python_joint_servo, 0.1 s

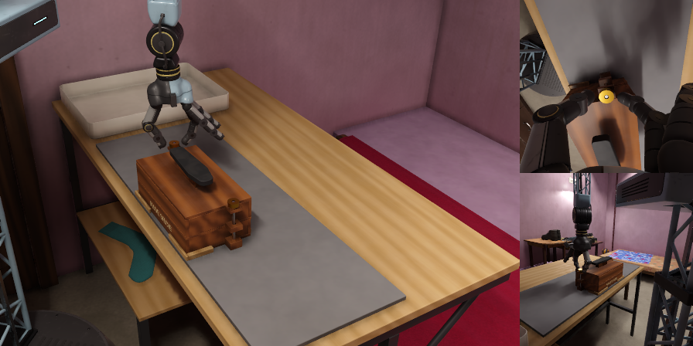R joints -43 57 2 125 35 -4 -18, 392 337 149, 1 1 -100, 89 46 2, 39, tips 0 -33 176, 30 123 159, 0 30 178, -30 119 162. Torso joints 790. Camera 889 -1025 891, -16 85 -51, 98 20 2
arm.servo_j([-0.754, 0.988, 0.042, 2.189, 0.611, -0.065, -0.317])
arm.gripper.move(0.039)
arm.move_thumb(0.000, -0.033, 0.176)
arm.move_index(0.030, 0.123, 0.159)
arm.move_middle(0.000, 0.030, 0.178)
arm.move_ring(-0.030, 0.119, 0.162)
torso.move(0.790)

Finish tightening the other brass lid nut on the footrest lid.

arm.servo_j([-0.763, 0.966, 0.033, 2.200, 0.613, -0.052, -0.314])
arm.gripper.move(0.035)
arm.move_thumb(0.000, -0.030, 0.175)
arm.move_index(0.030, 0.123, 0.158)
arm.move_middle(0.000, 0.026, 0.177)
arm.move_ring(-0.030, 0.123, 0.158)
